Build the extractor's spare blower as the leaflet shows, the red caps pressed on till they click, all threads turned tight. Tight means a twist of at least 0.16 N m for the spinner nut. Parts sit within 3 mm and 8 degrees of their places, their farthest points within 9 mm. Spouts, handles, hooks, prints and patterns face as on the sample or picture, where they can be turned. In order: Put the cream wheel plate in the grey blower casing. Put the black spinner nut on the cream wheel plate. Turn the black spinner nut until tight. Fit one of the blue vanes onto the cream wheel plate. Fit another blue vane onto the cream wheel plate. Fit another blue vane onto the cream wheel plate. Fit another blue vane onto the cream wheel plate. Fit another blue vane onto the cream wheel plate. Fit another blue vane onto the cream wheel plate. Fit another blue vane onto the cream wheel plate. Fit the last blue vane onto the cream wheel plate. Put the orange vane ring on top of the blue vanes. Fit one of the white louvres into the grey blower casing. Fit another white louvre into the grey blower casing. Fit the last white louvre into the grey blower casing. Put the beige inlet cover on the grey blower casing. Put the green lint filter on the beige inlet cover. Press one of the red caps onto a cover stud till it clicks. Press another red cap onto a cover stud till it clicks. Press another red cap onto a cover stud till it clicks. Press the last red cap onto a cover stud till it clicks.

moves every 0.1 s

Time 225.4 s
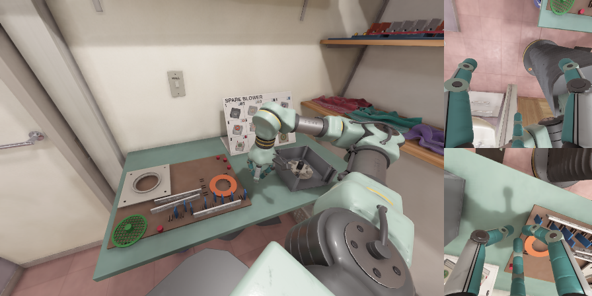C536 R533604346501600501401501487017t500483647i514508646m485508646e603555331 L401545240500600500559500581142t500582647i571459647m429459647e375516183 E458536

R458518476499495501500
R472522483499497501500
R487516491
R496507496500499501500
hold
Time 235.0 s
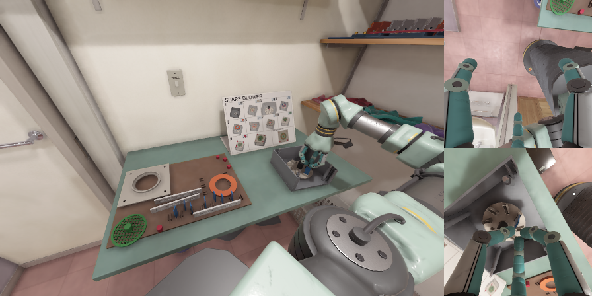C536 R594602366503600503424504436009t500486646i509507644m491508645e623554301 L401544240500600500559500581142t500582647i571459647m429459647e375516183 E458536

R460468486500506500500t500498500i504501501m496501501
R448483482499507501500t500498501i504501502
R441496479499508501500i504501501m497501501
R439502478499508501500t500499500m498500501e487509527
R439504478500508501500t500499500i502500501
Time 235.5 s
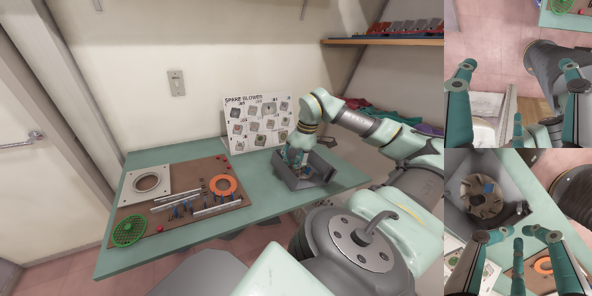C536 R570597358502600502417503445016t500484647i514509646m486508646e619554309 L401544240500600500559500581142t500582647i571459647m429459647e375516183 E458536

R439504477499508501500
R439504477499508502500
R439505477499508502500
R439505478500508502500
R439504478499508501500
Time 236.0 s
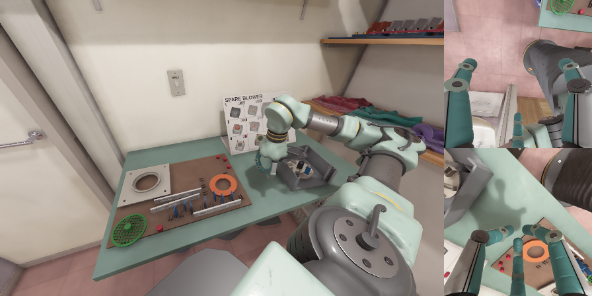C536 R542600349501600502411502455018t500483647i515509647m486508647e608555325 L401544240500600500559500581142t500582647i571459647m429459647e375516183 E458536

R439504478499509501500
R439506478499509501500e450491542
R440510478499509502500
R444514479499508502500
R458520484499506501500
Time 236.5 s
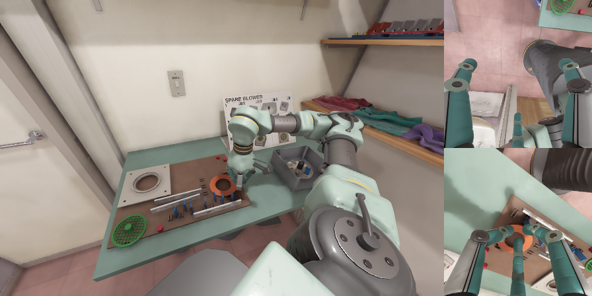C536 R515605340501600500406501467018t500483647i515509647m486508647e587552344 L401544240500600500559500581142t500582647i571459647m429459647e375516183 E458536

R473523489499505501500
R488516494
hold
hold
R501499500
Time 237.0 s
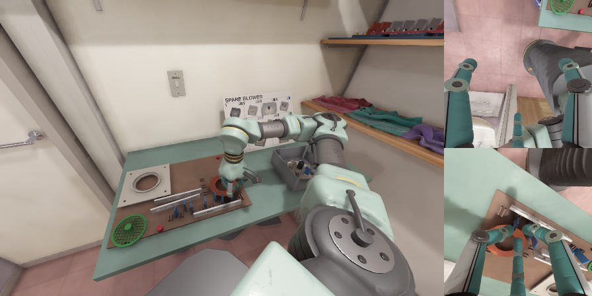C536 R510610338500600500405500470018t500483647i515509647m486508647e580555348 L402544240500600500559500581142t500582647i571459647m429459647e375516183 E458536

hold
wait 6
R501499499
hold
hold
R501507499500501500500
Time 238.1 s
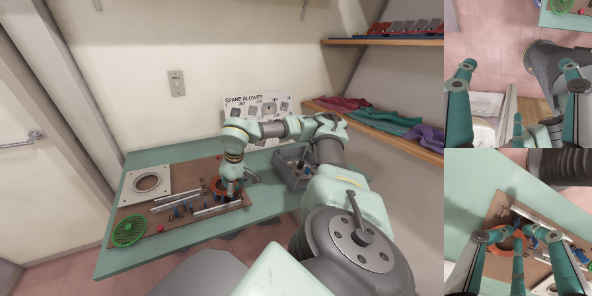C536 R511611338500600500405500470018t500483647i515509647m486508647e580555348 L401544240500600500559500581142t500582647i571459647m429459647e375516183 E458536

R502514499500502500500
R502518499
R501514499
R500508499
R500503499
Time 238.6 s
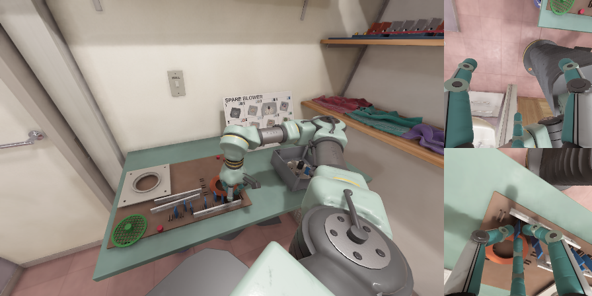C536 R511617338500600499404500472018t500483647i515509647m486508647e581557348 L401544240500600500559500581142t500582647i571459647m429459647e375516183 E458536

hold
hold
hold
Rt500505500i495497500m504498500
hold
Rt500505500i495497500m504497500
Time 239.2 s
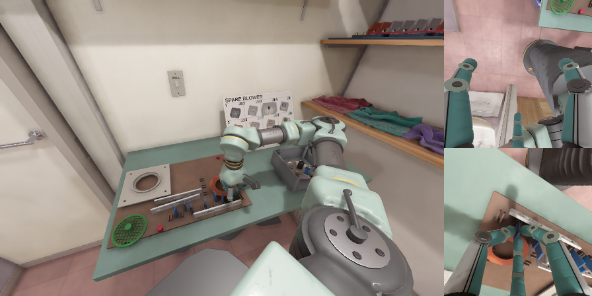C536 R511617338500600500404500472010t500487647i511506647m489507647e581557348 L401544240500600500559500581142t500582647i571459647m429459647e375516183 E458536

Rt500505500i494497499m504497500
Rt500505500m504497500
Rt500501499i498499499m502499499
Rt500509495i489493493m512493492
Rt500517489i480487485m522487484
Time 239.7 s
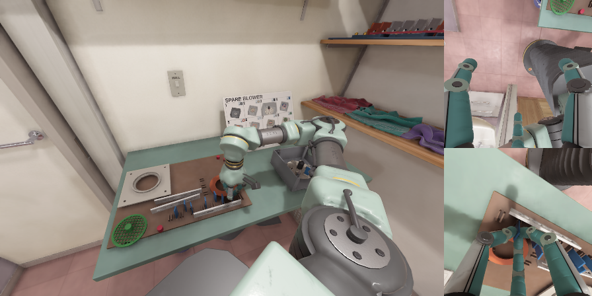C536 R511617338500600500404500472002t500489647i506505646m493505645e581557348 L401544240500600500559500581142t500582647i571459647m429459647e375516183 E458536

Rt500523485i474483478m526484478
Ri477484480m522485481
Ri477484480
Rt500522486m523485481
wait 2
R501484499
R502468500501499500500
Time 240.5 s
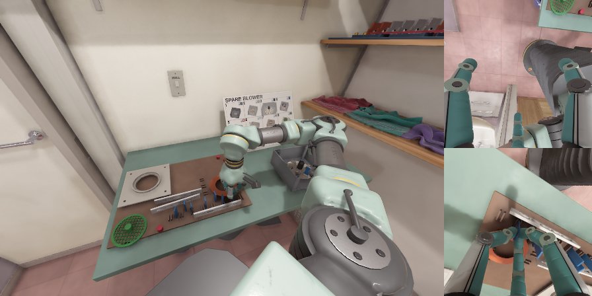C536 R511615338500600500404500472000t500491646i505504645m495505644e581557348 L401544240500600500559500581142t500582647i571459647m429459647e375516183 E458536

R508451504501494500500i478483481m523485480
R517445509500488500500
R531450518500481500500
R543461525500477500500
R552475531500475499500
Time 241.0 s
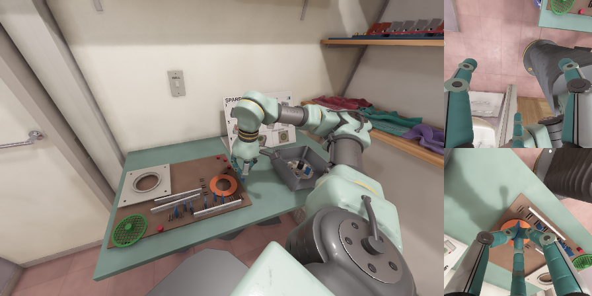C536 R521595344499600500412500453000t500491646i505504645m495505644e590551342 L402544240500600500559500581142t500582647i571459647m429459647e375516183 E458536

R556486533500475499500
R557494534500475499500
R557498534500475499500
R557499535501474499500
R558500535501474499500t499523485i479482481
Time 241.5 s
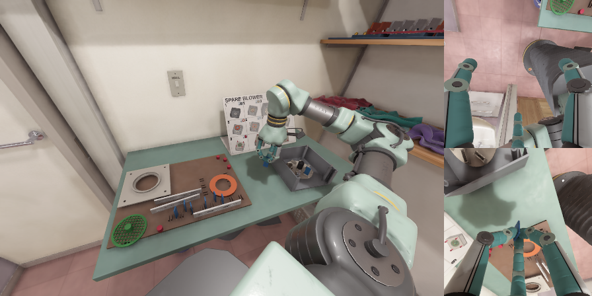C536 R546592360499600499436499423000t500491646i505504645m495505644e605554329 L401544240500600500559500581142t500582647i571459647m429459647e375516183 E458536

R558500535501474499500
R558501534501474499500e513504485
R557503534501474499500e510503489
R556508533501474499500e506502491
R552519531501474499500e504501493
